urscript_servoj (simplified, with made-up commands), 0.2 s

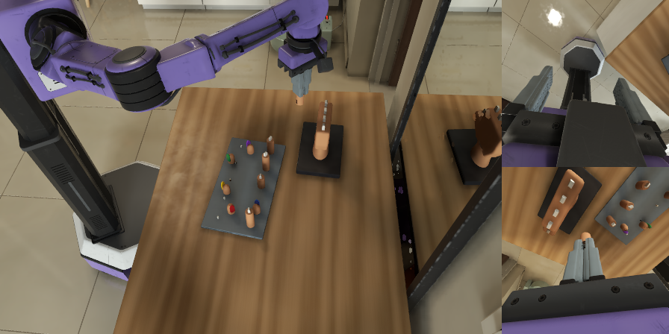R joints 130 64 51 81 71 110 55, 529 -454 1051, -1 0 -100, -98 -19 1, 4. L joints 152 14 58 90 1 -104 88, 423 26 1209, 0 0 -100, 0 -100 0, 94. Torso joints 754. Base. Camera 179 -1066 1716, 19 56 -81, 91 -40 -6
right: servoj([2.2625, 1.1084, 0.8884, 1.4214, 1.2392, 1.9223, 0.9674])
right: rq_move(244)
left: servoj([2.6467, 0.2518, 1.0136, 1.5723, 0.0224, -1.8176, 1.5398])
left: rq_move(0)
set_torso([0.754])
set_base([0.000, 0.000, 0.0000])

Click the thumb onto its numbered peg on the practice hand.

right: servoj([2.1503, 0.9455, 0.9513, 1.1897, 1.3056, 1.9104, 1.3053])
right: rq_move(254)
left: servoj([2.6463, 0.2520, 1.0136, 1.5719, 0.0233, -1.8183, 1.5397])
set_base([0.000, 0.000, -0.0001])
